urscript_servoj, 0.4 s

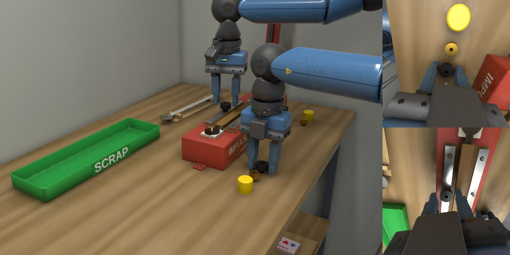R joints -29 33 56 0 -90 103, 559 49 100, 0 0 -100, -96 -28 0, 37. L joints -8 -5 94 0 -89 99, 402 170 17, 0 0 -100, 100 1 0, 37. Torso joints 801. Camera 122 881 428, 50 -77 -40, -84 -54 -1
servoj([-0.5061, 0.5845, 0.9783, -0.0004, -1.5667, 1.7949]) # right
rq_move(154) # right
servoj([-0.1436, -0.0804, 1.6395, -0.0047, -1.5604, 1.7282]) # left
rq_move(155) # left
set_torso([0.801])

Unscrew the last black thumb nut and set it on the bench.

servoj([-0.5073, 0.5857, 0.9465, -0.0054, -1.5312, 1.9684]) # right
rq_move(254) # right
servoj([-0.1439, -0.0800, 1.6400, -0.0046, -1.5613, 1.7294]) # left
